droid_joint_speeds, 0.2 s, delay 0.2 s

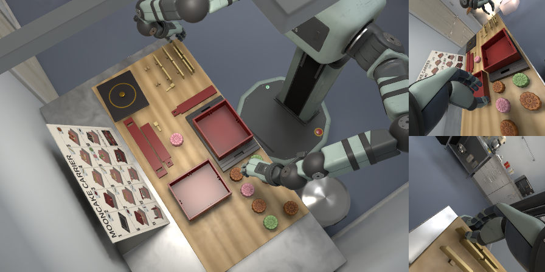R joints 105 1 -52 93 -56 -49 -173, 333 -409 69, 1 1 -100, -99 13 0, 21, tips 12 23 105, 18 56 106, 3 56 105, -10 56 102. L joints 125 44 38 97 21 -31 -97, 515 189 177, 1 0 -100, -30 95 0, 24, tips 13 -21 104, 18 -58 105, 3 -58 105, -11 -58 102. Torso joints 816. Base. Camera 806 310 1351, -21 -26 -94, -72 69 -3

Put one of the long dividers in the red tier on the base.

[0.00, 0.01, 0.00, 0.00, 0.00, 0.00, -0.01, 0.75, 0.000, 0.000, 0.000, 0.000, 0.000, 0.000, 0.000, 0.000, 0.000, 0.000, 0.000, 0.000, -0.01, -0.02, 0.01, -0.03, -0.01, -0.01, 0.00, 0.70, 0.000, 0.000, 0.000, 0.000, 0.000, 0.000, 0.000, 0.000, 0.000, 0.000, 0.000, 0.000, 0.000, 0.000, 0.000, 0.00]
